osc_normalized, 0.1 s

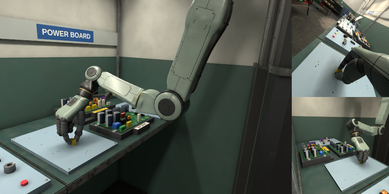R 545 28 24, 0 0 -100, 41 91 0, 0, tips 20 43 149, 21 71 150, 8 53 89, -13 49 79. Camera 93 596 370, 27 -93 -24, -96 -29 4

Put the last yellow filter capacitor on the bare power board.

[0.000, -0.001, 0.012, 0.000, 0.000, 0.000, 1.00, 0.000, 0.000, 0.000, 0.000, 0.000, 0.000, 0.000, 0.000, 0.000, 0.000, 0.000, -0.011]
